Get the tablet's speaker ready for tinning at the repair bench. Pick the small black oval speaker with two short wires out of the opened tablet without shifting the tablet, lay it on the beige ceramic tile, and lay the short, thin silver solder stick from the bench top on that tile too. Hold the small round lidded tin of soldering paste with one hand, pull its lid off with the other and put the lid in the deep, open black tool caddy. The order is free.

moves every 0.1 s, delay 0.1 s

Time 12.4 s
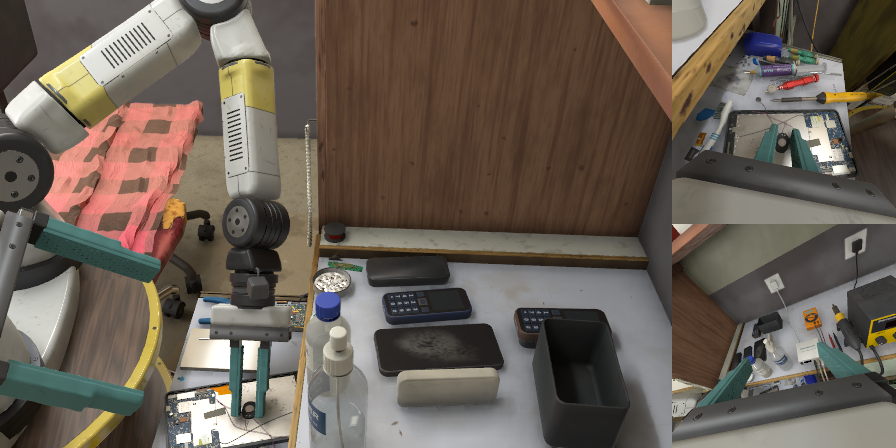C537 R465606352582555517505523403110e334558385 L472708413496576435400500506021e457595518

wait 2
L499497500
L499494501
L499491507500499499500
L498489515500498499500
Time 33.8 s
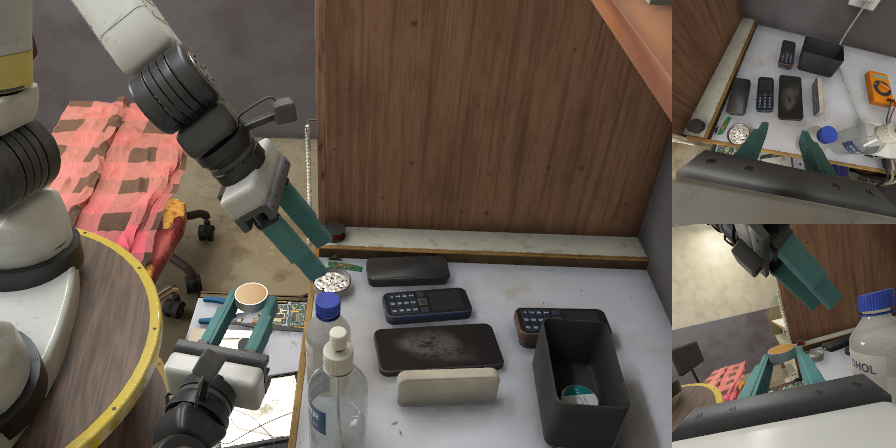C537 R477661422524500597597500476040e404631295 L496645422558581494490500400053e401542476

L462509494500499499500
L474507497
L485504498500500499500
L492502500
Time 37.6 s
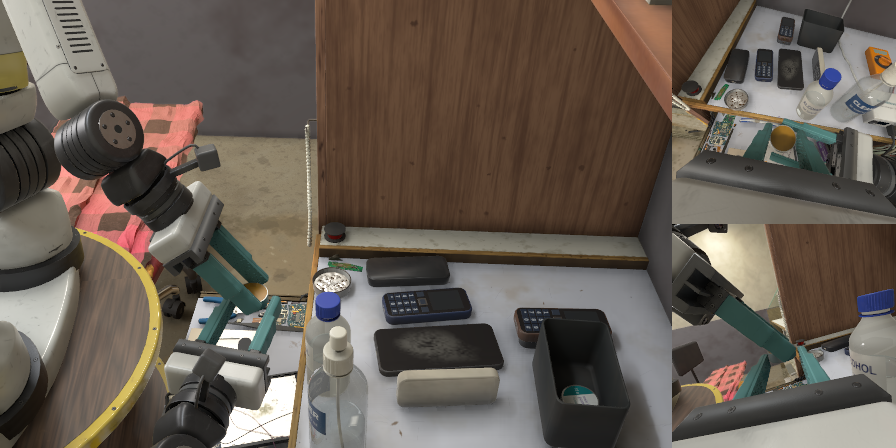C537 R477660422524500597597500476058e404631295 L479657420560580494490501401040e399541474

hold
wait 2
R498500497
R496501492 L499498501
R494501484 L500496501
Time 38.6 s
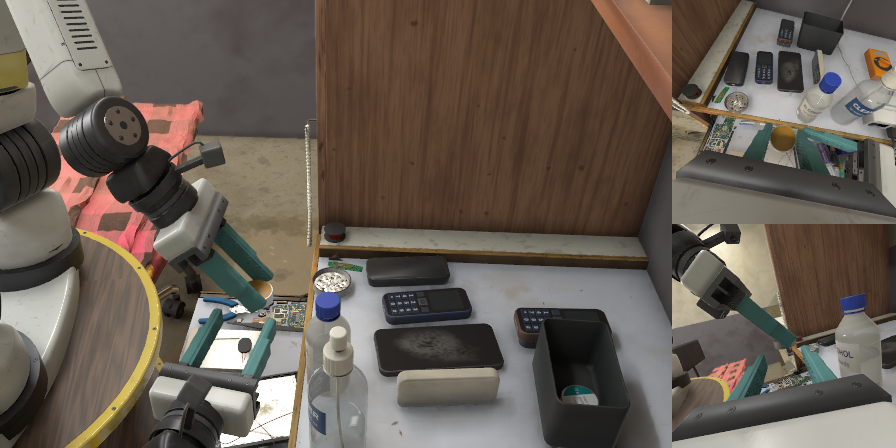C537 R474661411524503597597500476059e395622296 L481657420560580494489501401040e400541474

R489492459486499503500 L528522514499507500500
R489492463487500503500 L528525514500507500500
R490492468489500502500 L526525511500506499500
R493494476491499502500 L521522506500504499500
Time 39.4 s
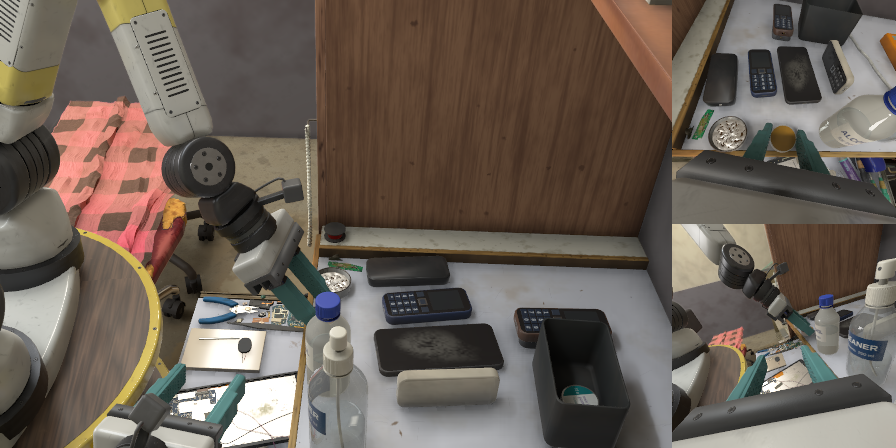C537 R468657385522531592597500477059e381586310 L501675427558580486476501403040e424549473

L501503501499500500511
hold
hold
hold
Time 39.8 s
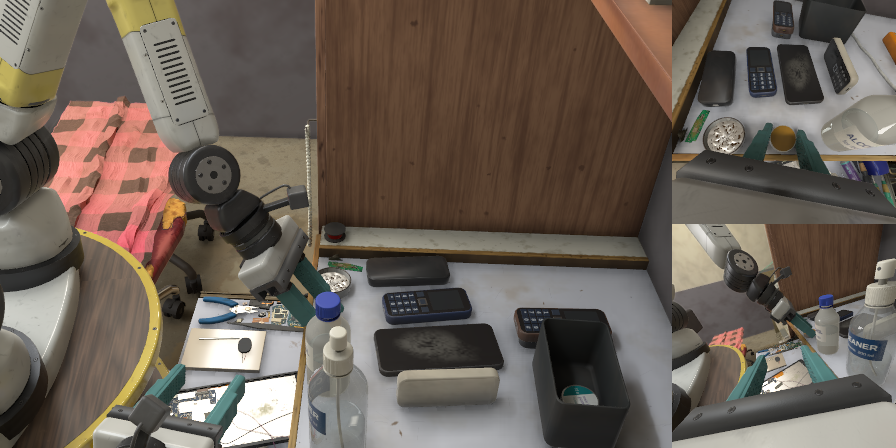C537 R468657385522531593597500477059e381586310 L502677427558580485476500403048e427550473

hold
hold
L497496501
L495492501
R498499501 L492485502
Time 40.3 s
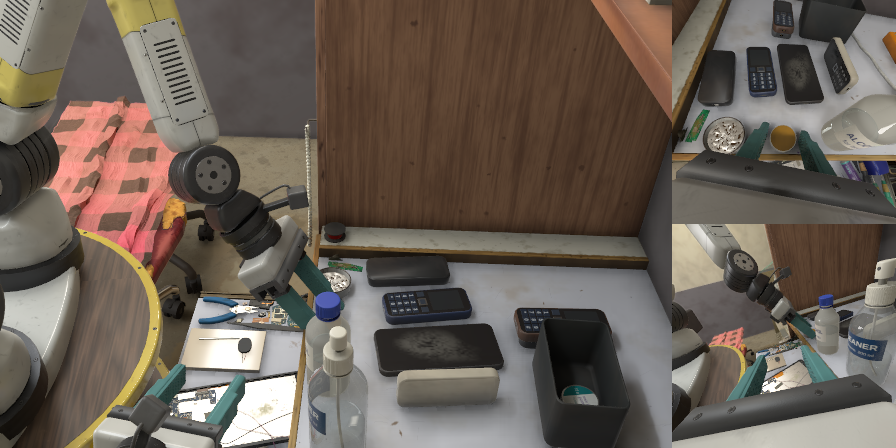C537 R468657385522531593597500477059e381586310 L502677427558580485476500403051e426550473

L488477504500500500515
L483469506
L480464506
L480465506
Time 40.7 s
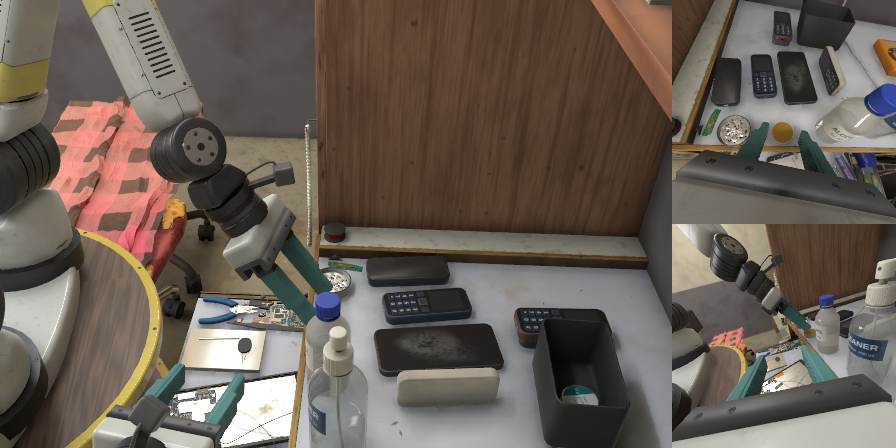C537 R468657385522531593597500477059e381586310 L497667428558580485475500403055e413545474

L482470506501500500500
L486479504
L491487502
L496493502
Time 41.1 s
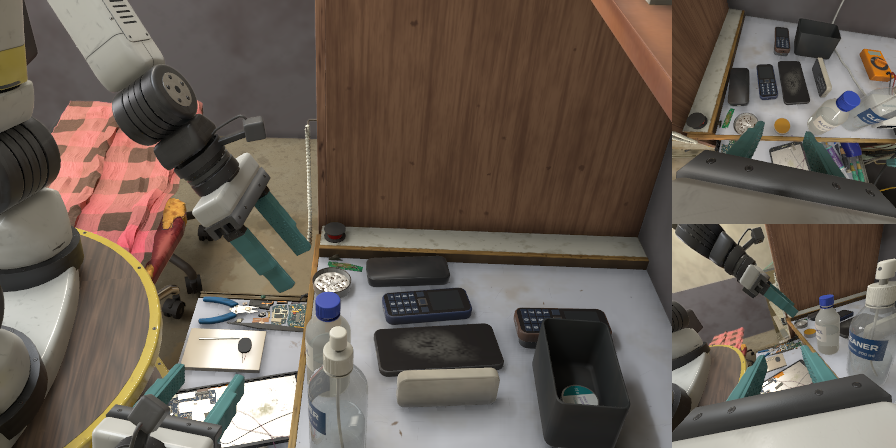C537 R468657385522531593597500477059e381586310 L490654430559580485475500403066e396541479

hold
L498500501
hold
hold
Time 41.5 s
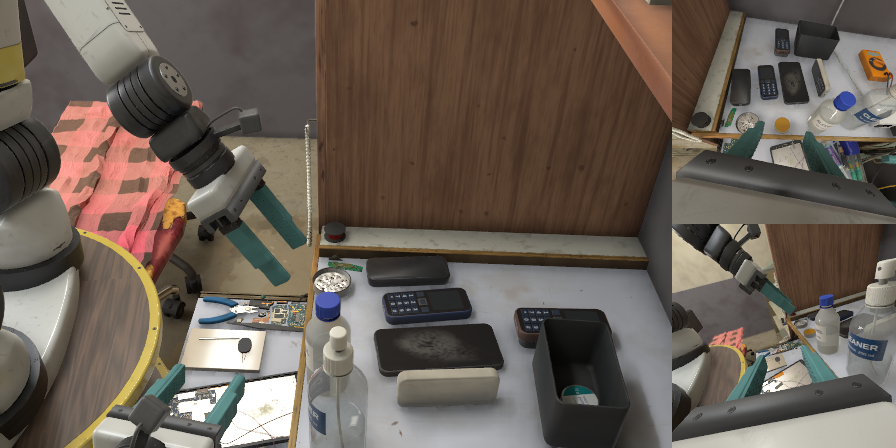C537 R468657385522531593597500477059e381586310 L489652430558580486475501403066e394541479

hold
hold
hold
hold
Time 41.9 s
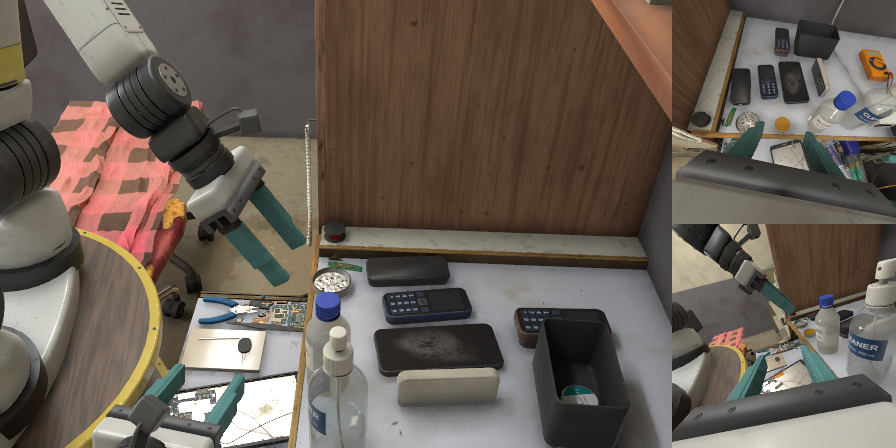C537 R468657385522531593597500477059e381586310 L489652430558580486475501403066e394541479

hold
hold
hold
hold
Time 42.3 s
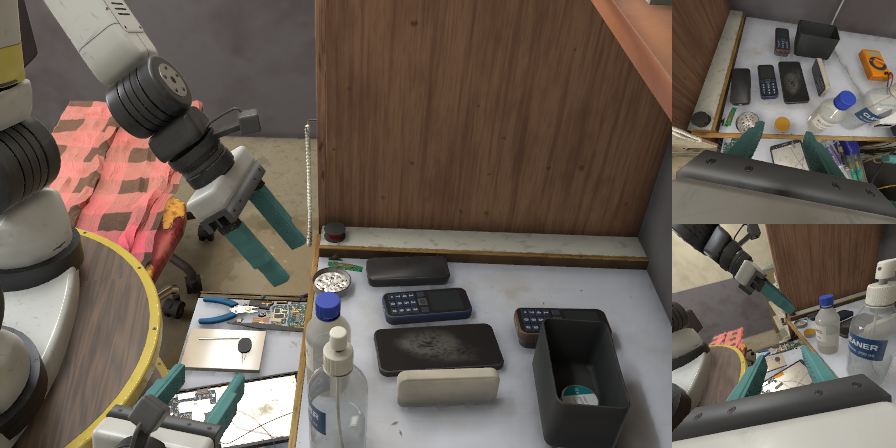C537 R468657385522531593597500477059e381586310 L489652430558580486475501403066e394541479

done
